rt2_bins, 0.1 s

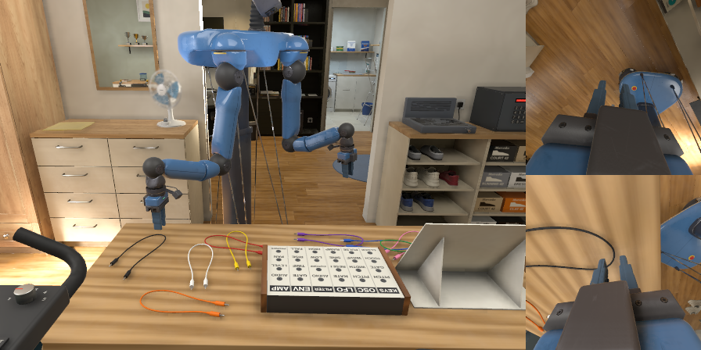R 97 -602 847, 2 -2 -100, -58 81 -3, 24. L 389 277 885, 7 13 -99, -11 -98 -14, 28. Base. Camera 1140 -1184 1469, -63 70 -35, 74 67 1

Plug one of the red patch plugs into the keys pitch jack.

0 130 134 140 123 134 130 190 128 128 128 128 128 128 180 128 128 128
